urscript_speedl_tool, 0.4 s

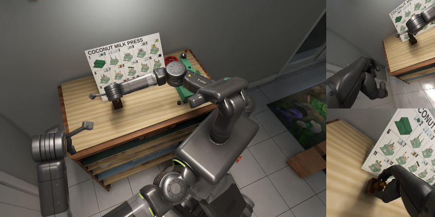R -255 908 662, 0 100 0, -22 0 98, 22, tips 15 27 124, 24 64 125, 6 65 125, -9 40 63, -21 39 57. L -322 657 285, 0 100 0, 59 -1 -81, 21, tips 17 -22 107, 17 -72 108, 6 -43 74, -10 -40 66, -22 -39 60. Base. Camera 977, 1 83 55, 100 -1 0

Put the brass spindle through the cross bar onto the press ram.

speedl(in_tool([-0.001, 0.000, -0.031, 0.00, 0.00, 0.00]), a=5) # right
rq_move(234) # right
set_thumb([0.000, 0.000, 0.000]) # right
set_index([0.000, -0.003, -0.002]) # right
set_middle([0.000, 0.000, 0.000]) # right
set_ring([-0.001, 0.000, -0.011]) # right
set_little([0.001, 0.000, -0.006]) # right
speedl(in_tool([0.000, 0.000, 0.000, 0.00, 0.00, 0.00]), a=5) # left
rq_move(200) # left
set_thumb([0.000, 0.000, 0.000]) # left
set_index([0.000, 0.000, 0.000]) # left
set_middle([0.000, 0.000, 0.000]) # left
set_ring([0.000, 0.000, 0.000]) # left
set_little([0.000, 0.000, 0.000]) # left
set_base([0.000, 0.000, 0.000])
